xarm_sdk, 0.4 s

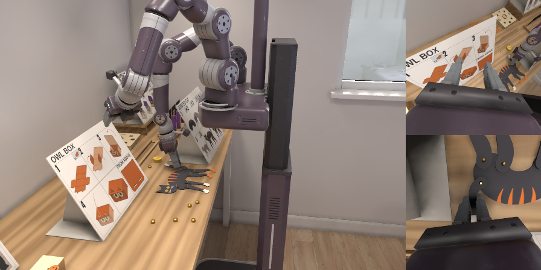R 275 -56 821, -27 -4 -96, -15 99 0, 17. L 371 327 1133, 54 -51 -67, -69 -72 0, 50. Base. Camera -105 1376 1478, 17 -93 -33, -98 -18 0
right.set_servo_cartesian([274.7, -56.3, 821.4, -179.8, -16.1, -171.3])
right.set_gripper_position(156)
left.set_servo_cartesian([370.6, 327.4, 1133.4, 179.6, -48.0, -43.3])
left.set_gripper_position(450)
base.move(0.0, 0.0, 0.0)

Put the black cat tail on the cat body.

right.set_servo_cartesian([274.8, -55.8, 818.8, -179.8, -16.1, -171.3])
right.set_gripper_position(2)
left.set_servo_cartesian([370.9, 327.8, 1133.2, 179.5, -47.9, -43.3])
